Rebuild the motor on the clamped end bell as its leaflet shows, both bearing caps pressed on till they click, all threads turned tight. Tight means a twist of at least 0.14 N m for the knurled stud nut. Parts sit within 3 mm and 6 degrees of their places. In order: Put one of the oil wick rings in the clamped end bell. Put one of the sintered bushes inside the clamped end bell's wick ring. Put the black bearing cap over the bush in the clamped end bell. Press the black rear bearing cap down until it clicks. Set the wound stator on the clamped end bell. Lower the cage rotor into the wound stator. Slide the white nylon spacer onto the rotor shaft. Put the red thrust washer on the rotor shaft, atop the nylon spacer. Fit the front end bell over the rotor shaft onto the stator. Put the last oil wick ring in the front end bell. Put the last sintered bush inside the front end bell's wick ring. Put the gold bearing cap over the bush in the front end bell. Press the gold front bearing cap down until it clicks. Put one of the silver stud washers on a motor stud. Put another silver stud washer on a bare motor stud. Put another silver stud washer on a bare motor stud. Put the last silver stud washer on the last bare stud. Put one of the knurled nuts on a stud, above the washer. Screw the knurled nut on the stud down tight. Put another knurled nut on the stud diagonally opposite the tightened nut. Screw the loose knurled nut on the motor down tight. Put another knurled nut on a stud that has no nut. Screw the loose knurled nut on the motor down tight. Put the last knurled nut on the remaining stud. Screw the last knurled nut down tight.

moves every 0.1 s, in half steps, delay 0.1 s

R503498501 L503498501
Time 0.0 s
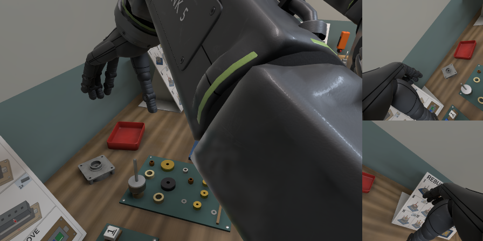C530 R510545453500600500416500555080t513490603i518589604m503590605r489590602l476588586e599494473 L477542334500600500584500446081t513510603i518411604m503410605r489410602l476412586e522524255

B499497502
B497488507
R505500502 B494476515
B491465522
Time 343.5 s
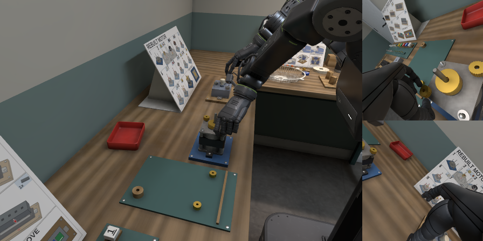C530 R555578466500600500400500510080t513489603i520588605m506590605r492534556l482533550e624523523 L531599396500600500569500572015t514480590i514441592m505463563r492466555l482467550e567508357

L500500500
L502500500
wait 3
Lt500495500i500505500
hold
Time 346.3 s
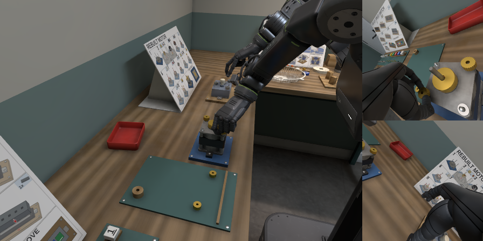C530 R555578465500600500400500510080t513489603i520588605m506590605r492534556l482533550e624523523 L530599396500600500584500554007t517475590i515449592m506462553r492466548l482466543e567508352

L500498500500542500500e493518449
L500500500500542500500e489530438
L500500500500542500500e485540432
L500500500500542500500e487542434
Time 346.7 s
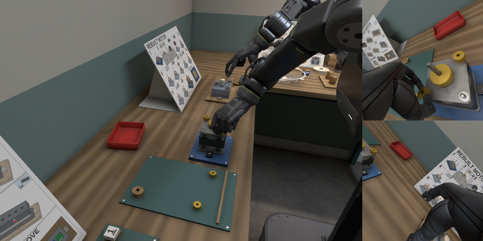C530 R555578465500600500400500510080t513489603i520588605m506590605r492534556l482533550e624523523 L530599396500600500594500535007t519475590i515449592m506462553r491465547l482465543e567510346

L500500502500542500500e489544434
L500500502500540500500t496482490i504518488r500499499e493544437
L500500502500534500500
L500500502500526500500e496530463
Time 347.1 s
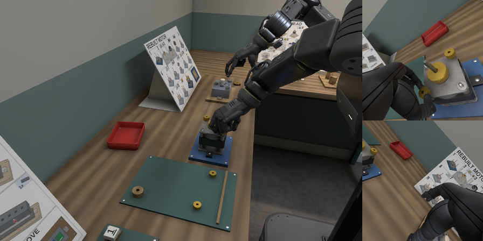C530 R555578465500600500400500510080t513489603i520588605m506590605r492534556l482533550e624523523 L530599396500600500599500513007t519475590i515449592m506462553r491465547l482465543e565517335

L500500500500518500500
L500500500500516500500
L500500500502514500500e498520478
L502500500500516500500
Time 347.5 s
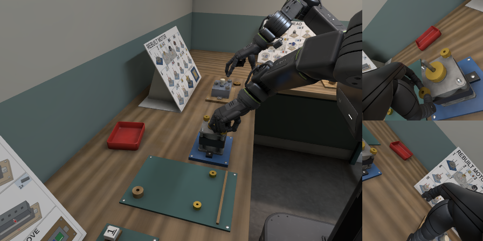C530 R555578465500600500400500510080t513489603i520588605m506590605r492534556l482533550e624523523 L530599396500600500600500501007t519475591i515449592m506462553r491464547l482465543e565521329

L502500500500514500500e498522480
L502500502500514500500
L500500500500514500500
L500500500500516500500t495482490i504518487e500520482
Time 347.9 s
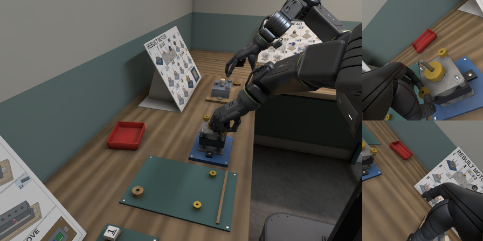C530 R555578465500600500400500510080t513489603i520588605m506590605r492534556l482533550e624523523 L530599396500600500600500495007t519475591i515449592m506462553r491464547l482465543e565524327

L502500500500516500500
L502500500500516500500e500522480
L502500500500516500500
L502500500500516500500e500520482
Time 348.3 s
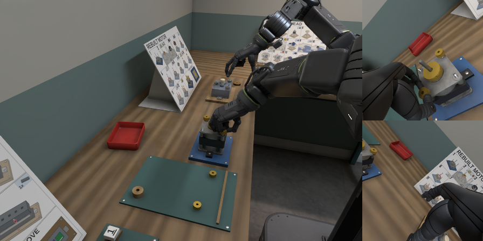C530 R555578465500600500400500510080t513489603i520588605m506590605r492534556l482533550e624523523 L530599397500600500599500486007t519475591i515449592m506462553r491464547l482465543e565526324

L502500500500514502500t494482489
L502500500500514502500e500520482
L500500498502514500500
L500500498502514500500
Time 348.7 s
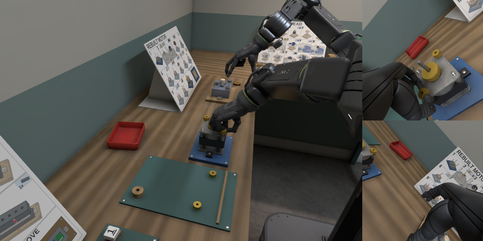C530 R555578465500600500400500510080t513489603i520588605m506590605r492534556l482533550e624523523 L530599397500600500598500479007t519475591i515449592m506462553r491464547l482465543e565529321

L500500498500512500500
hold
Lt493482489i504519486
hold
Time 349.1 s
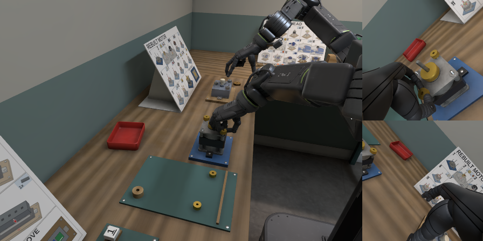C530 R555578466500600500400500510080t513489603i520588605m506590605r492534556l482533550e624523523 L530599397500600500596500473007t519475591i515449592m506462553r491464547l482465543e566531320

hold
L502500498500500500500
hold
Lt492482489
hold
Lt495489494i502513492
Lt499498499i500503499
Lt500501500i499499500
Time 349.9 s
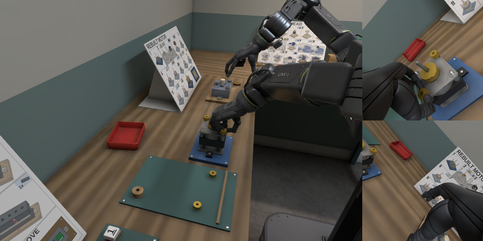C530 R555578466500600500400500510080t513489603i520588605m506590605r492534556l482533550e624523523 L530599397500600500596500473007t518475591i516449592m506462553r491464547l482465543e566530320

Lt501502500i498498500
Lt500503500i499497500
Lt500503500i499497500
Lt498506501i499493500m500501503r500501502l500500501
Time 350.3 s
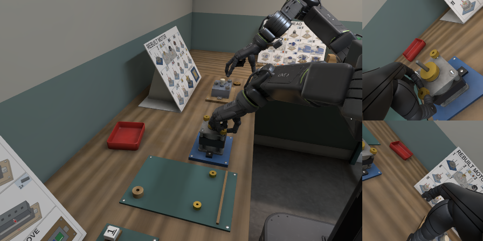C530 R555578465500600500400500510080t513489603i520588605m506590605r492534556l482533550e624523523 L530599397500600499596500473009t519476591i515447592m506462553r491464547l482465543e566531320

Lt497503500i499495500m500501506r500501503l501502503
Lt496502500m500502506r500502506l500502504
Li500499499m500501506r500500504l500501502
Lm500500504r500500502l500500501
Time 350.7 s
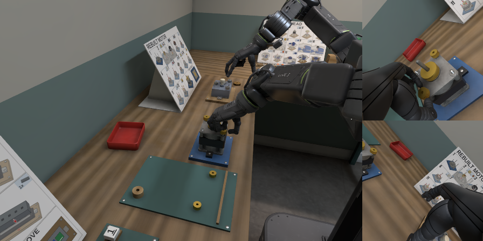C530 R555578465500600500400500510080t513489603i520588605m506590605r492534556l482533550e624523523 L530599397500600500596500473016t516481591i514441592m506463558r492466550l482467546e566531319

Lt499499500r500500502l500500501
Lm500499502
hold
Lr500500502l501500501
Ll501500501
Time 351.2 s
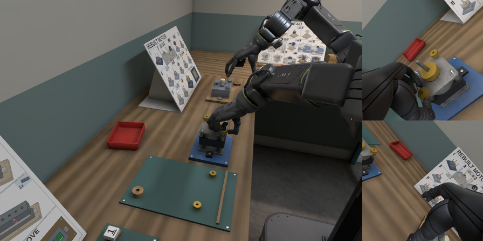C530 R555578465500600500400500510080t513489603i520588605m506590605r492534556l482533550e624523523 L530599397500600500596500473015t514480591i514441591m506463562r492466554l482467548e566531319

Ll500500501
L502498498500488500500r500500501l500500501
L502498498502474500500l500500501
L502500498502460500500
L502500498500454500500l500500501
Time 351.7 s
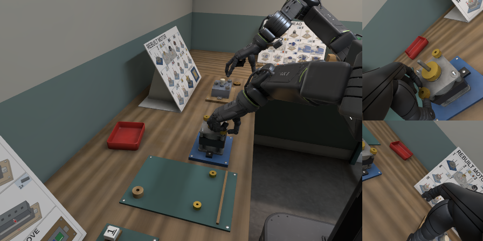C530 R555578465500600500400500510080t513489603i520588605m506590605r492534556l482533550e624523523 L530599397500600500598500481015t514480591i514441591m506463562r492466555l482467549e565530320

L502500498500454500500
L502498500500454500500e486472551
L502498500500454502500e490462557
L504498500498452502500e493454564
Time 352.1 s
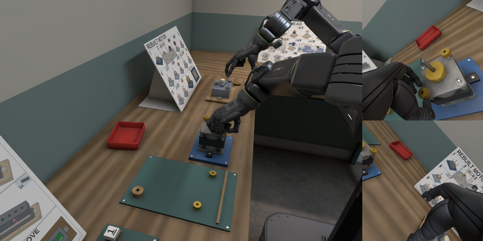C530 R555578465500600500400500510080t513489603i520588605m506590605r492534556l482533550e624523523 L530599397500600501600500507015t514480591i514441591m506463562r492466556l482467550e563528326

L504498500498452500500e497454566
L504498500498452500500e499456566
L502498498500454500500e505456569
L502498498500454500500e505460565
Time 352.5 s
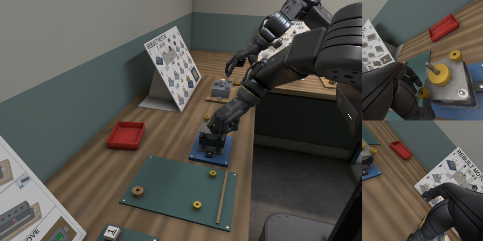C530 R555578465500600500400500510080t513489603i520588605m506590605r492534556l482533550e624523523 L530599397500600500593500537015t514480591i514441591m506463562r492466556l482467550e562519339

L502498498500454500500e507462565
L504498498500452500500e509466567
L504498500500452500500e511470568
L502498500500454502500e511474566
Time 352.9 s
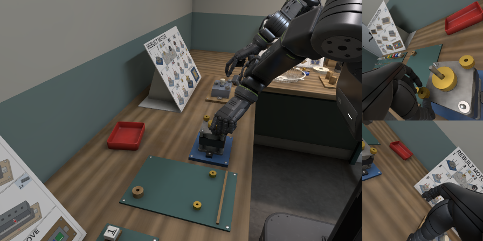C530 R555578465500600500400500510080t513489603i520588605m506590605r492534556l482533550e624523523 L530599396500600500581500558015t514480591i514441591m506463562r492466556l482467550e563514347

L502498500500466502500
L502498498498480500500
hold
hold
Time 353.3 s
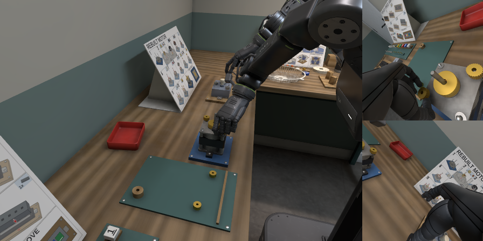C530 R555578466500600500400500510080t513489603i520588605m506590605r492534556l482533550e624523523 L530599397500600500569500572015t514480591i514441591m506463562r492466556l482467550e565511355

L502500498500500500500
hold
Lt500496499i500504500
hold
Lt500496500i500505501
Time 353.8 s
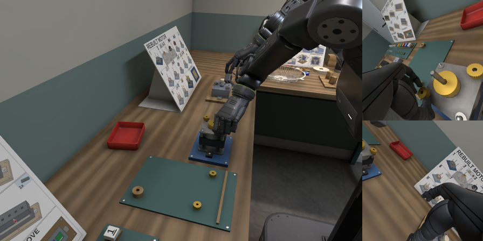C530 R555578465500600500400500510080t513489603i520588605m506590605r492534556l482533550e624523523 L530599397500600500569500572013t514478591i514443591m506463562r492466556l482467550e565511355

Li500505500
Lt500503500i501505500
Li501505500
Lt500499499i500502499
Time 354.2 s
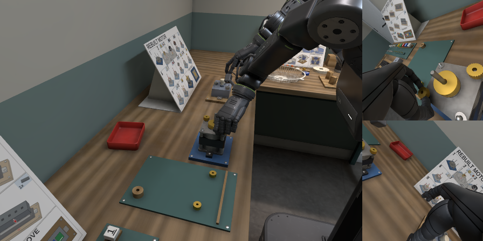C530 R555578465500600500400500510080t513489603i520588605m506590605r492534556l482533550e624523523 L530599397500600500569500572009t514477591i515447592m506463562r492466556l482467550e565511355

L502498500t501490497i502509495m500500498r500500498l501500499
Lt502483493i503514490m500500497l501500498
Lt502482491i503516489r500500497
Lt502482491i503518489m500500497l501500498
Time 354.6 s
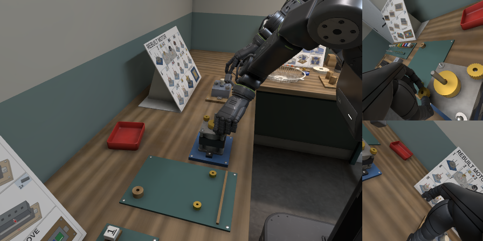C530 R555578465500600500400500510080t513489603i520588605m506590605r492534556l482533550e624523523 L530599396500600500569500572007t514475590i515449591m506463560r492466554l482467549e565511355

Lt502482491m500500497r500500498l500500498
Lr500500498
Lt502482490i503519488m500500497r500500498l500500498
hold
Lm500500498r500500498l500499498
